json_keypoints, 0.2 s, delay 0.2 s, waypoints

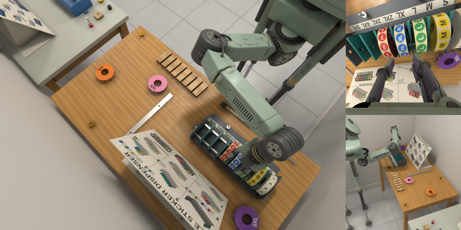R 689 168 139, 20 -12 -97, 23 97 -7, 45. Base. Camera 900 89 904, -22 -26 -94, -70 72 -3
{"arm": {"points": [665.3, 182.8, 255.7, 682.2, 136.7, 141.5, 696.8, 199.8, 136.7]}, "base": [0.0, 0.0, 0.000]}

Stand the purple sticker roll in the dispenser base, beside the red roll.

{"arm": {"points": [684.5, 275.1, 219.2, 702.8, 183.1, 122.5, 768.8, 285.8, 114.7]}, "base": [0.0, -0.1, 0.000]}
